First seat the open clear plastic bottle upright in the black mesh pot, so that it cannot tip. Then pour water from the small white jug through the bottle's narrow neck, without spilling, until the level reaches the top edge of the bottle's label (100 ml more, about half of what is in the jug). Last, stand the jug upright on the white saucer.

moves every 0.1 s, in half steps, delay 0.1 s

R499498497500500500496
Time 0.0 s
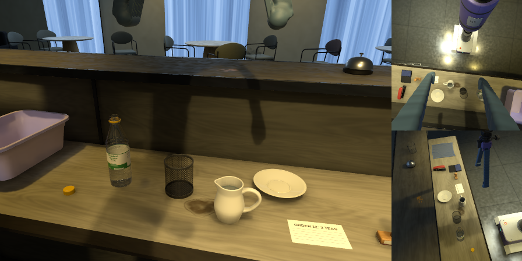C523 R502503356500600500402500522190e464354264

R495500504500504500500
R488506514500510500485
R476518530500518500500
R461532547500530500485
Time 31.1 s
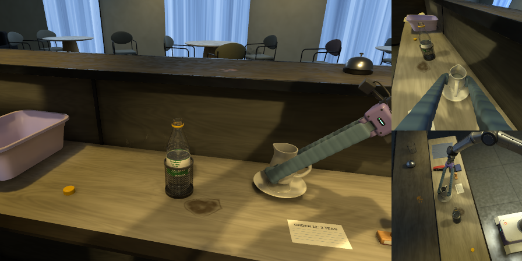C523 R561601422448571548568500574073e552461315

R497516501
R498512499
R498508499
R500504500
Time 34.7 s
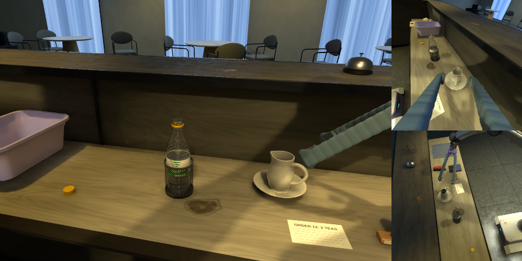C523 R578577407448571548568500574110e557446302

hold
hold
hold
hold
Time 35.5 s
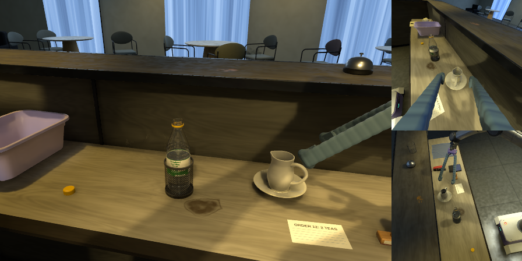C523 R578577407448571548568500574110e557446302

done
